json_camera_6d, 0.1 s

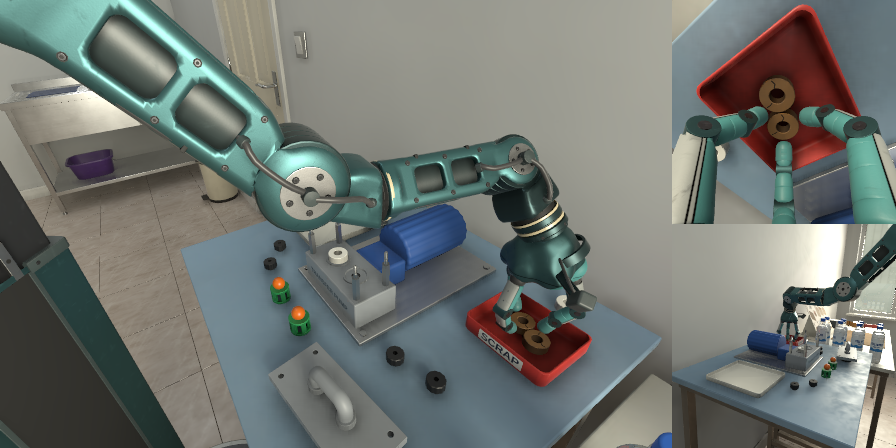R 283 140 517, 7 85 52, -84 -23 49, 38, tips 0 -28 152, 23 13 152, -24 14 152. Base. Camera 435, -6 -85 -52
{"arm": {"position": [0.283, 0.140, 0.517], "rotation": [-0.539, 0.472, -0.698, -0.839, -0.234, 0.491], "gripper": 0.038, "thumb": [0.000, -0.028, 0.152], "index": [0.023, 0.013, 0.152], "middle": [-0.024, 0.014, 0.152]}, "base": [0.000, 0.000, 0.000]}

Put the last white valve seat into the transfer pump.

{"arm": {"position": [0.284, 0.121, 0.507], "rotation": [-0.539, 0.471, -0.698, -0.839, -0.234, 0.490], "gripper": 0.039, "thumb": [0.000, -0.028, 0.152], "index": [0.023, 0.014, 0.152], "middle": [-0.024, 0.014, 0.152]}, "base": [0.000, 0.000, 0.000]}
